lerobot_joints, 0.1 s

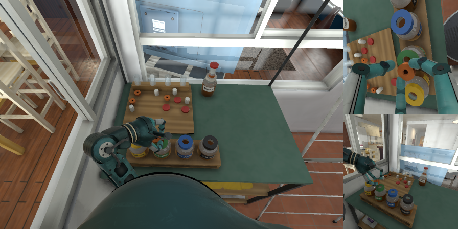R joints -34 8 139 -76 -106 -146, 395 2 210, 28 -39 -88, -52 71 -48, 33, tips 0 -21 150, 23 13 152, -23 13 151. Torso joints 657. Base. Head -8 55. Camera 101 -9 761, 57 -8 -82, -14 -99 0
{"j1.pos": -33.6, "j2.pos": 8.2, "j3.pos": 138.6, "j4.pos": -75.8, "j5.pos": -106.3, "j6.pos": -145.5, "grip.pos": 22, "thumb_x.pos": 0.0, "thumb_y.pos": -21.0, "thumb_z.pos": 150.2, "index_x.pos": 23.0, "index_y.pos": 13.3, "index_z.pos": 151.5, "middle_x.pos": -23.0, "middle_y.pos": 13.3, "middle_z.pos": 151.4, "t1.pos": 656.6, "forward.pos": 0.0, "left.pos": 0.0, "turn_left.pos": 0.0, "pan.pos": -8.0, "tilt.pos": 55.1}

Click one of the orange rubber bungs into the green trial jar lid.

{"j1.pos": -30.0, "j2.pos": 6.9, "j3.pos": 137.8, "j4.pos": -72.2, "j5.pos": -104.2, "j6.pos": -144.1, "grip.pos": 12, "thumb_x.pos": 0.0, "thumb_y.pos": -21.4, "thumb_z.pos": 150.2, "index_x.pos": 16.3, "index_y.pos": 9.3, "index_z.pos": 149.1, "middle_x.pos": -16.2, "middle_y.pos": 9.8, "middle_z.pos": 149.0, "t1.pos": 656.6, "forward.pos": 0.0, "left.pos": 0.0, "turn_left.pos": 0.0, "pan.pos": -7.9, "tilt.pos": 55.1}
